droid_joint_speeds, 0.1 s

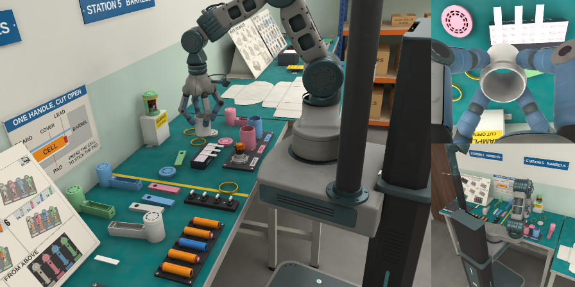R joints 73 -92 19 105 1 55 -35, 466 -38 130, 1 0 -100, 60 80 1, 48, tips 0 -33 155, 33 0 156, 0 33 156, -33 0 156. Torso joints 573. Base. Camera -200 849 592, 51 -73 -45, -84 -54 -8

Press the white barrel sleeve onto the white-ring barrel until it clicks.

[0.26, -0.48, -0.57, 0.68, -0.03, -0.09, 0.19, 0.79, 0.000, 0.000, 0.000, 0.000, 0.000, 0.000, 0.000, 0.000, 0.000, 0.000, 0.000, 0.000, 0.000, 0.000, 0.000, 0.00]
